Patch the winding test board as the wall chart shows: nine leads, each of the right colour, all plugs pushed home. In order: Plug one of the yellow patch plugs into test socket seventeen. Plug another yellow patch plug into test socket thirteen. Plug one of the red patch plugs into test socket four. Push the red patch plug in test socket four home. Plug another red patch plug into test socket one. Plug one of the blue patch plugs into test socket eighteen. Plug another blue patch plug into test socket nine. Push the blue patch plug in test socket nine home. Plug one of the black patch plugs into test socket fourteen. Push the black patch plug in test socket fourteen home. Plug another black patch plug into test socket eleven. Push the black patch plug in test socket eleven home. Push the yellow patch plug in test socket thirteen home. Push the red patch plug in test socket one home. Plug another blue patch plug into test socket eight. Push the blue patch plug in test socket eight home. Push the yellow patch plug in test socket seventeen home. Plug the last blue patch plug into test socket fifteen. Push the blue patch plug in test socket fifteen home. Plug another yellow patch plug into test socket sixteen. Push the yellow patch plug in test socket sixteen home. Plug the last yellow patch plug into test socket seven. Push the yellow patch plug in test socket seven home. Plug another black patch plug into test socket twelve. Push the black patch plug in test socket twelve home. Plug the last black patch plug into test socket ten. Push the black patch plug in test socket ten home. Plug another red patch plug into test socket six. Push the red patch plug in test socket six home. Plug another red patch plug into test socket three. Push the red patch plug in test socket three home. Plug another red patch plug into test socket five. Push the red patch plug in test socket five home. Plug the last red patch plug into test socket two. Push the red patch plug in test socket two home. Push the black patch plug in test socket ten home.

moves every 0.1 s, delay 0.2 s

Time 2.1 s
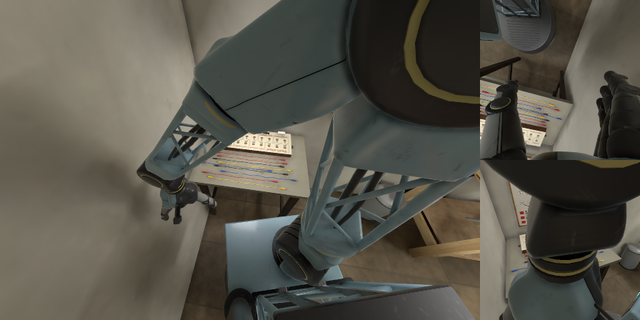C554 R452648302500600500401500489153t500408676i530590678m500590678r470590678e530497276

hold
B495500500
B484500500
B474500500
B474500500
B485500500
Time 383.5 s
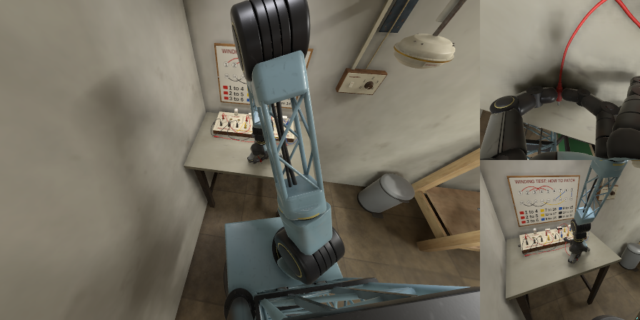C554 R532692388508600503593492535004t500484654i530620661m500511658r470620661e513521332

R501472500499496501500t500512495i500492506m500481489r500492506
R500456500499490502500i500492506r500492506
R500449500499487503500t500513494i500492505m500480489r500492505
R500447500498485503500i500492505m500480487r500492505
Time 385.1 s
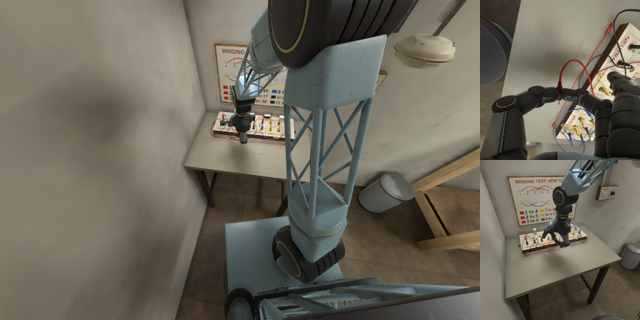C554 R498653403494598517466482592002t500485657i530595676m500511659r470600675e527505311

R482505512499478509500e511508522
R485505512498481510500
R485505513498480510500
R483506515496477511500
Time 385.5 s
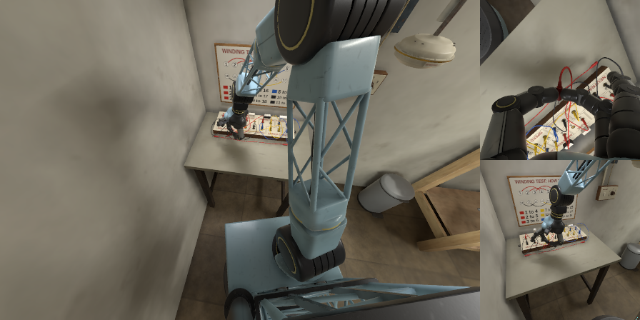C554 R489655408478597511437477574002t500485657i530595676m500511659r470600675e531509319

R481508516494474512500
R481509517492473513500e512530548
R481508517491473512500e495534546
R479509516491473510500e484538545
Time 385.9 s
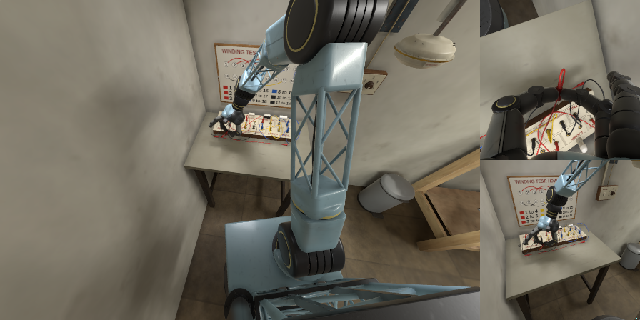C554 R480657414462592492418470548002t500485657i530595676m500511659r470600675e537518336

R480512517491475509500m500480488e486543546
R486522520492480506500
R492532523493485502500
R497539523495492499500
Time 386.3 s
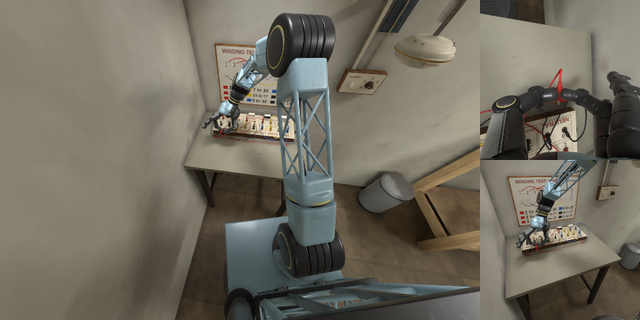C554 R472663421459585466409464519002t500485657i530595676m500511660r470600675e531536356

R501541522498497498500
R503535518500500498500
R503527513500501498500m500477485
R501515507
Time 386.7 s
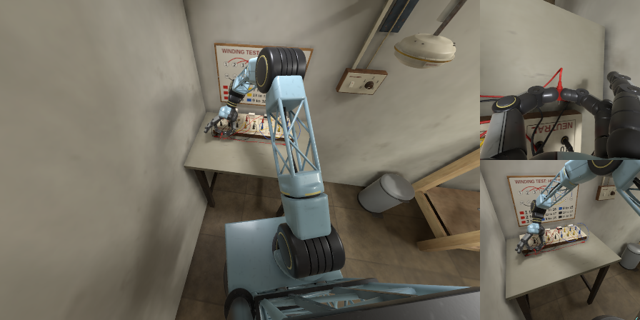C554 R472679430464584459407467513002t500485657i530595676m500511660r470600675e528554369

hold
R500500500
hold
Rt500514492i500504498r500504497
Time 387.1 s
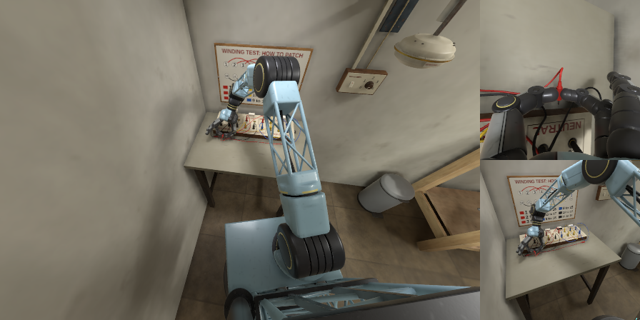C554 R472683432465584459406468514002t500485657i530595676m500511660r470600675e527557371

Ri500514492r500512493
Rr500514492
Ri500514492r500513491
Ri500513491r500508494
